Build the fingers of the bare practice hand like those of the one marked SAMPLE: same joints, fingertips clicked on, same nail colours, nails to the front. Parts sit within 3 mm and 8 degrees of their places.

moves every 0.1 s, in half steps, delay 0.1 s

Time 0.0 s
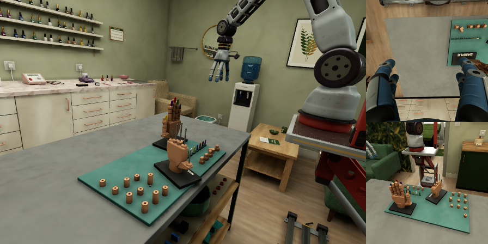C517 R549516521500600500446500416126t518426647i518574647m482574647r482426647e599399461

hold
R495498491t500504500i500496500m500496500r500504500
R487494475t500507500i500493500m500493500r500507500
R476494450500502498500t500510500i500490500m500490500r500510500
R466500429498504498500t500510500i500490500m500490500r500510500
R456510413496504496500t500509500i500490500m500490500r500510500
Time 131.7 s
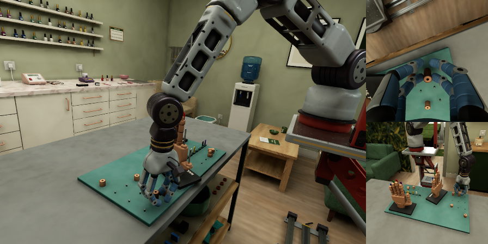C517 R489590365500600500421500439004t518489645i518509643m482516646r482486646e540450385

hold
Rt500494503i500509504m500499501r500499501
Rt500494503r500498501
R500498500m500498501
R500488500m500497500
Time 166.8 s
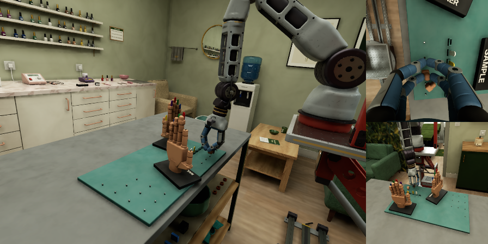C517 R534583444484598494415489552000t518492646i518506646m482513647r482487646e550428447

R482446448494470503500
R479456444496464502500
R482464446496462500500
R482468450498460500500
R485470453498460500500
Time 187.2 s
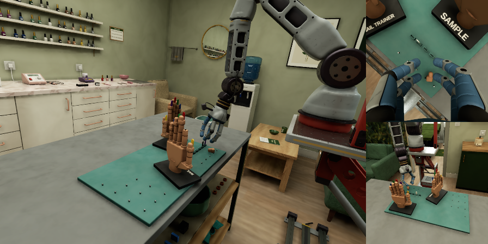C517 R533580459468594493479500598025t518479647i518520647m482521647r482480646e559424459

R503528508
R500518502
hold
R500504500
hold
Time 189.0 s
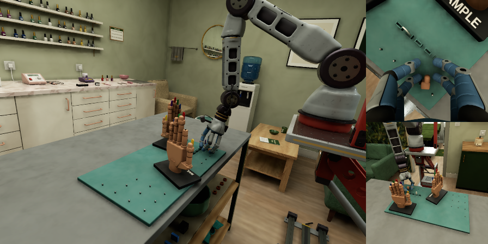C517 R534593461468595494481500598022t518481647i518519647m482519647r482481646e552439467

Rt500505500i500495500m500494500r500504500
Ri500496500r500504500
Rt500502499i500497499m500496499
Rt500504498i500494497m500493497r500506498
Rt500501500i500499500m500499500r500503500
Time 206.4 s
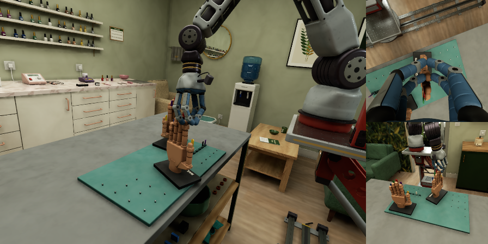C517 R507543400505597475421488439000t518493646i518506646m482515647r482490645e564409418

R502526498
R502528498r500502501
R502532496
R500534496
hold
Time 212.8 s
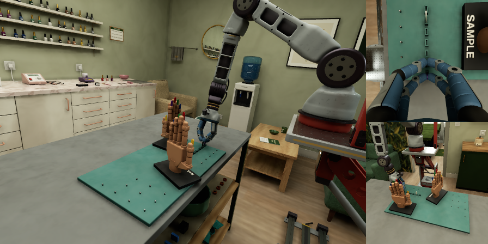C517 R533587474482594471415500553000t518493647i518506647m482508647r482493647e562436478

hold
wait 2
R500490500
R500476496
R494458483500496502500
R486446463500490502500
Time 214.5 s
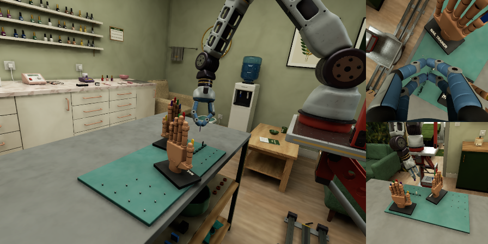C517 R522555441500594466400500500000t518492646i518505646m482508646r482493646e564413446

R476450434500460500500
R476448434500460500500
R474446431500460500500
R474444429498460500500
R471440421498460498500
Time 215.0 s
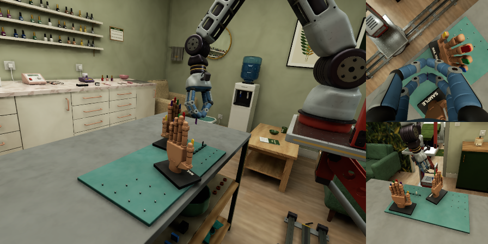C517 R516541422513594469408500462000t518492646i518505646m482508646r482493646e567408430

R468438417500462498500
R469452421500472500500
R474472433498480500500t500502499
R483498456498490500500
R491516477
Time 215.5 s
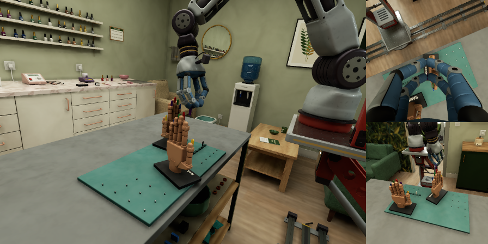C517 R510529405520594473420500440000t518492646i518505646m482508646r482493646e567407421

R497520492
R498512498
R500506500
hold
hold
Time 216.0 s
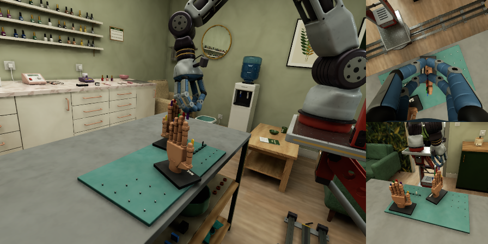C517 R508532401521594473421500439000t518492646i518505646m482508646r482493646e564409420

hold
hold
R506504501496498504500
R510508503495496509500
R508512501
R500514498498498502500
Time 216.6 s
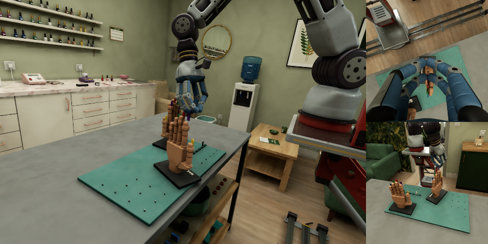C517 R510534402518594471422495438000t518492646i518505646m482508646r482493646e566408420

R498514498
R498510498
hold
hold
R500500500
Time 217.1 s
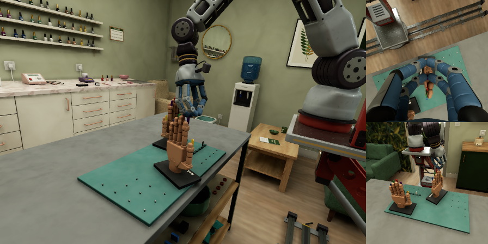C517 R509536401518594471422495437000t518492646i518505646m482508646r482493646e564409420

hold
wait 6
R500506500
R500512500
R500516500502500498500
R498514500505500493500
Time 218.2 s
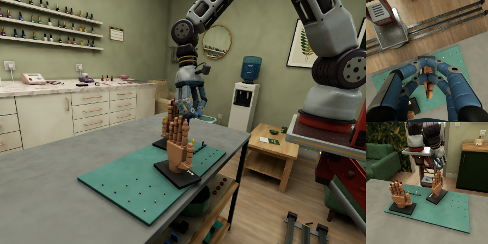C517 R509538401518594471422496437000t518492646i518505646m482508646r482493646e563410420

R498510498
hold
hold
hold
hold
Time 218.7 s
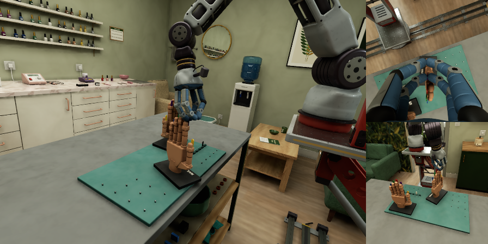C517 R509539401521594473422499437000t518492646i518505646m482508646r482493646e561412419

Ri500497498
Rt500499500i500501499m500499499r500501499
Rt500493500i500508500m500505500r500494500
Rt500489501i500513501m500509501r500490501
Ri500512501m500510500r500489500
Rm500506500r500493500
Ri500503500m500503500
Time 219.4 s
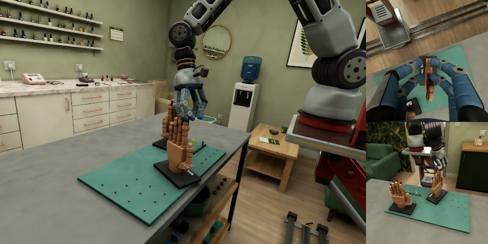C517 R509539401521594473422499437017t518483647i518516647m482515647r482485647e561412419

hold
Rt500501500
Ri500499500
R500498500
R500486500
R500470500t500498500i500501500m500502500r500498500
R502448500t500495500i500505500m500505500r500495500
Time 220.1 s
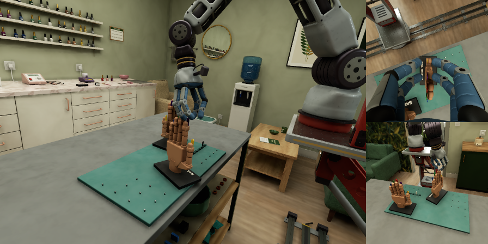C517 R509536401520594473422499437020t518482647i518518647m482518647r482482646e563410419

R504436498t500492500i500509500m500508500r500492500
R509428495t500490500i500511500m500510500r500490500
R515430490t500489500i500512500m500512500r500488500
R524434485t500488500i500512500m500512500r500488500
R530438480t500488500i500512500m500512500r500488500
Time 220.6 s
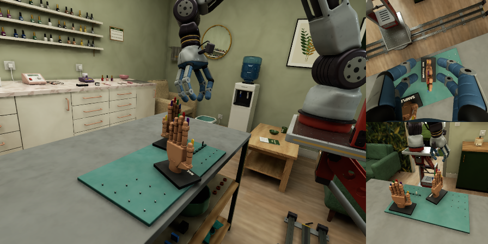C517 R512519399520594473422499438049t518467647i518532647m482532647r482468646e574402419

R536440478t500489500i500512500m500512500r500488500
R538444478t500489500i500512500m500512500r500488500
R532458482t500489500i500512500m500512500r500488500
R523474487t500489500i500512500m500512500r500488500
R511488493t500489500i500512500m500512500r500488500
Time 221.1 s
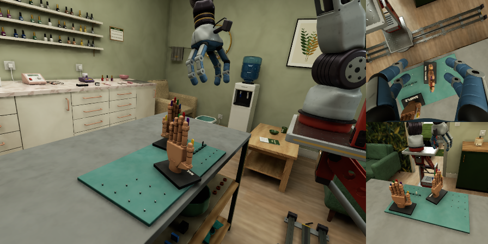C517 R520507395520594473422499437084t518450647i518550647m482550647r482450647e586396417

Rt500489500i500512500m500512500r500488500
Rt500489500i500512500m500512500r500488500
Rt500489500i500512500m500512500r500488500
Rt500488500i500511500m500512500r500489500
Rt500490500i500509500m500510500r500491500
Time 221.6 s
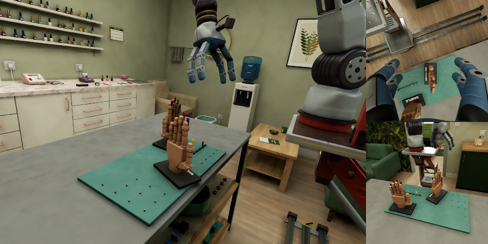C517 R521507394521594473422499437117t518434647i518567647m482567647r482433647e586395417

hold
Ri500502500
hold
Rm500499500
hold
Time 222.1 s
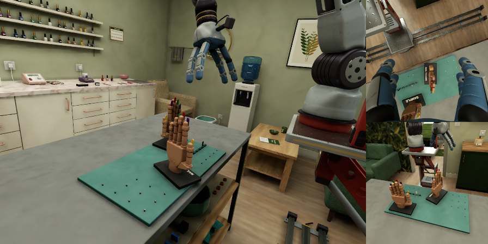C517 R521507394521594473422499437126t518426647i518574647m482574647r482426647e586395417

hold
hold
hold
hold
hold
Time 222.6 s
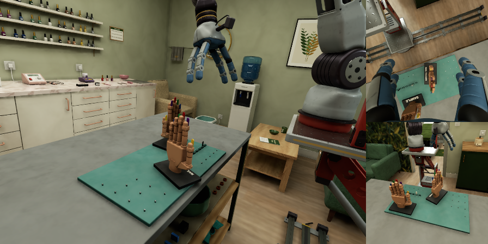C517 R521507394521594473422499437126t518426647i518574647m482574647r482426647e586395417

done
